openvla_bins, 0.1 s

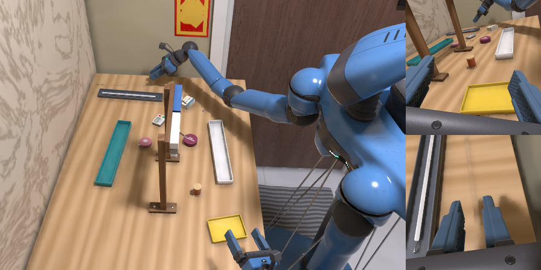R -237 -286 1812, -80 46 39, -5 -70 71, 26. L 119 300 1144, -37 -65 66, 82 9 56, 94. Camera 1138, 5 -71 -70

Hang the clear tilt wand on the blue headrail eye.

125 132 131 128 128 128 70 128 128 128 128 128 128 255
